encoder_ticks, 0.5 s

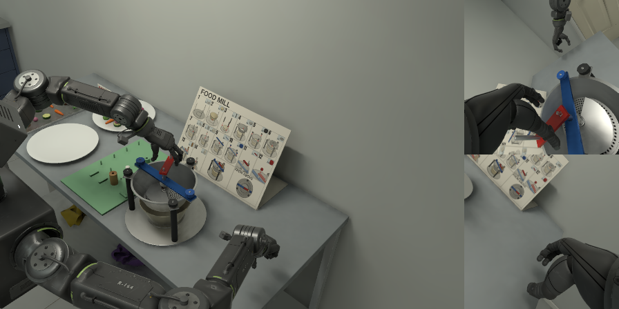R joints 114 78 -124 99 81 -43 20, 534 -419 89, 0 0 -100, 100 9 0, 40, tips 13 13 104, 20 65 105, 5 66 105, -8 34 55, -18 33 50. L joints 113 25 -101 97 91 -51 16, 536 -30 228, 15 6 -99, -53 85 -3, 64, tips 13 -1 105, 20 -77 106, 5 -78 105, -8 -34 55, -18 -33 50. Torso joints 722. Base. Camera -152 -850 1063, 62 50 -60, 66 -75 5
3343,2938,639,3175,2969,1556,2279,40,13,13,104,20,65,105,5,66,105,-8,34,55,-18,33,50,3331,2332,904,3156,3088,1464,2229,64,13,-1,105,20,-77,106,5,-78,105,-8,-34,55,-18,-33,50,722,0,0,2048

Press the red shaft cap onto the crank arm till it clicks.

3343,2937,639,3175,2969,1556,2279,40,13,13,104,20,65,105,5,66,105,-8,34,56,-18,33,50,3331,2332,904,3156,3088,1465,2228,40,13,-14,105,20,-65,106,5,-63,106,-8,-34,55,-18,-33,50,722,0,0,2048
